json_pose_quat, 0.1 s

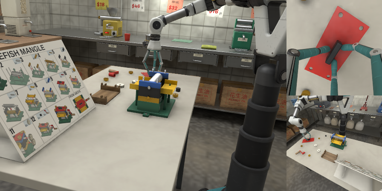R 250 -647 20, 0 0 -100, -100 2 0, 32, tips 0 -18 200, 21 12 200, -21 12 199. Base. Camera 823 756 413, -33 -88 -34, -94 33 6
{"arm": {"position": [0.250, -0.647, 0.020], "rotation": [0.002, 0.700, -0.714, 0.001], "gripper": 0.032, "thumb": [0.000, -0.018, 0.200], "index": [0.021, 0.012, 0.200], "middle": [-0.021, 0.012, 0.199]}, "base": [0.000, 0.000, 0.000]}

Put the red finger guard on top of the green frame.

{"arm": {"gripper": 0.027, "thumb": [0.000, -0.010, 0.199]}}
